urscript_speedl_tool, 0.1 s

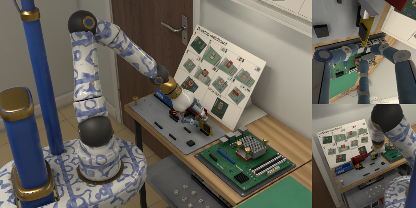R 126 1108 1478, 61 80 3, 78 -60 18, 28, tips 0 -22 147, 19 11 147, -19 11 147. Base. Camera 1212, -2 57 82, 100 4 0

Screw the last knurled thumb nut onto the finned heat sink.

speedl(in_tool([0.185, -0.082, -0.082, -0.04, 0.30, -0.40]), a=5)
rq_move(204)
set_thumb([0.000, 0.000, 0.000])
set_index([0.000, 0.000, 0.000])
set_middle([0.000, 0.000, 0.000])
set_base([0.000, 0.000, 0.00])
